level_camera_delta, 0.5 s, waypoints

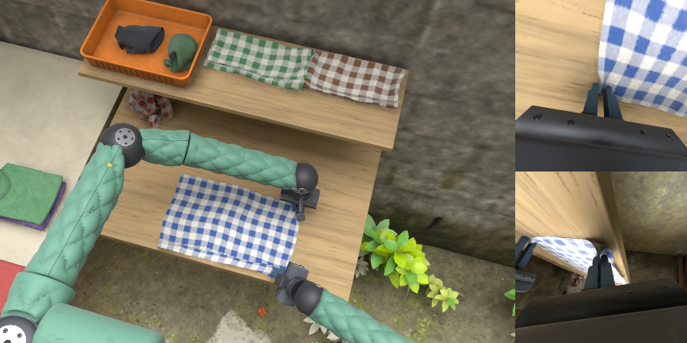R 64 1677 544, -41 70 58, -38 44 -81, 2. L 135 1691 758, 0 100 1, -96 0 27, 11. Base. Camera 1705, 0 89 46, 100 -1 0

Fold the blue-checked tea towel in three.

R500500500500500500503 L492503502500500500489 B500500500
